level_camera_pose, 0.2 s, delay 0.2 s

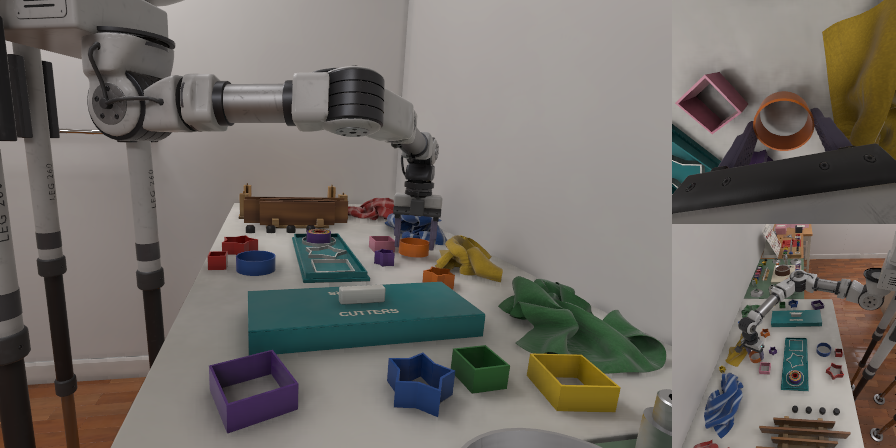R 202 237 916, 0 100 0, 98 0 -22, 72. Base. Camera 272, 1 21 98, 100 -4 0
R551559479500600500598500478072 B500500500

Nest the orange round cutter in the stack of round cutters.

R539544483500600500598500478069
